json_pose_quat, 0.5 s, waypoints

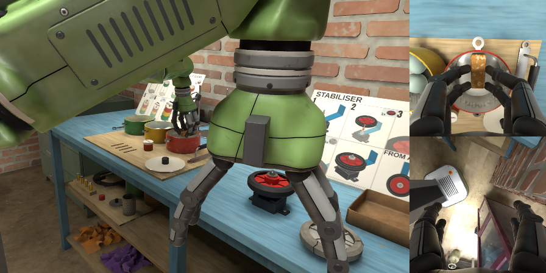R 368 -121 219, 2 4 -100, 93 -38 1, 126, tips 18 -74 147, 18 74 147, -18 74 147, -18 -74 147. L 277 735 75, 11 9 -99, 70 -72 1, 24, tips 18 20 146, 18 -19 146, -18 -19 146, -18 20 145. Base. Camera 305 -356 396, 4 95 -29, 100 -3 4
{"right": {"position": [0.368, -0.121, 0.219], "rotation": [0.010, -0.830, -0.557, -0.022], "gripper": 0.126, "thumb": [0.018, -0.074, 0.147], "index": [0.018, 0.074, 0.147], "middle": [-0.018, 0.074, 0.147], "ring": [-0.018, -0.074, 0.147]}, "left": {"position": [0.277, 0.735, 0.075], "rotation": [0.023, -0.924, -0.375, -0.067], "gripper": 0.024, "thumb": [0.018, 0.020, 0.146], "index": [0.018, -0.019, 0.146], "middle": [-0.018, -0.019, 0.146], "ring": [-0.018, 0.020, 0.145]}, "base": [0.000, 0.000, 0.000]}

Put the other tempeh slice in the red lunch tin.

{"right": {"position": [0.368, -0.122, 0.219]}, "left": {"position": [0.279, 0.736, 0.054], "rotation": [0.025, -0.924, -0.375, -0.069], "gripper": 0.009, "thumb": [0.018, 0.018, 0.145], "index": [0.018, -0.015, 0.145], "middle": [-0.018, -0.015, 0.144], "ring": [-0.018, 0.016, 0.145]}}
